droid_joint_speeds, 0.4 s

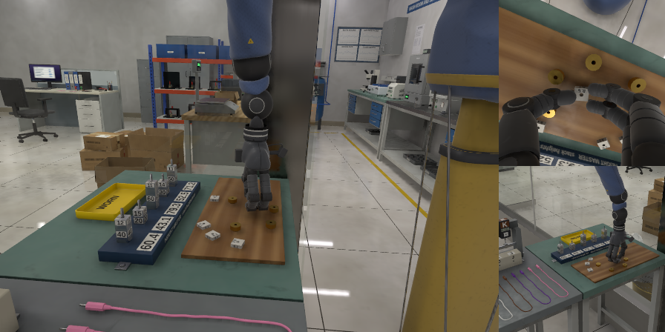R joints -15 105 -103 116 28 -10 75, -102 -730 28, 0 0 -100, 99 11 0, 16, tips 0 -21 159, 15 18 160, -15 18 160. Torso joints 904. Base. Camera 629 -837 373, -94 12 -31, 12 99 3

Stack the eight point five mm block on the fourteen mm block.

[-0.12, 0.13, -0.07, -0.19, 0.17, 0.32, -0.75, 0.99, 0.000, 0.000, 0.000, 0.000, 0.000, 0.000, 0.000, 0.000, 0.000, 0.000, 0.000, 0.000, 0.000]
